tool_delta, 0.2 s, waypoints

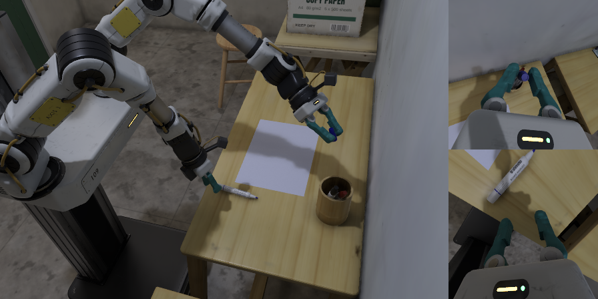R -107 793 652, 33 94 -10, 57 -29 -77, 36. L 192 603 621, 57 54 -62, -73 -2 -69, 14. Camera 1634, -6 71 70, 100 9 0

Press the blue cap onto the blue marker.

R512491506496503535500 L500501500500500500486
